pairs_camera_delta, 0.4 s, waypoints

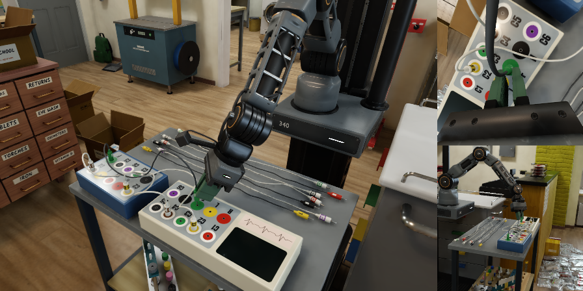R -30 102 660, -48 77 42, -11 -53 84, 11. Base. Camera 1372, 1 -85 -53

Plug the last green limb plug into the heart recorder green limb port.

position x=+0 y=+10 z=+6 rotation rx=-0.4 ry=-0.2 rz=+0.2 grip=-3 | base forward=+0 left=+0 turn_left=+0.0
